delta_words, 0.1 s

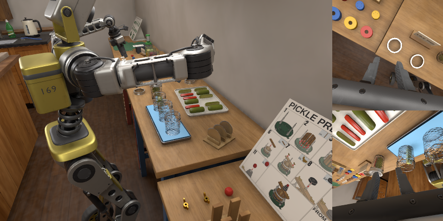R 54 368 950, -45 81 38, -29 27 -92, 36. L -273 352 1314, 24 96 15, 55 0 -84, 36. Base. Camera 1413, -2 50 87, 100 3 0

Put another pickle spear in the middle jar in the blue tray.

R right 44 down 7 away 12 tipnear 3 ccw 4 tipright 16 L right 0 B500500500
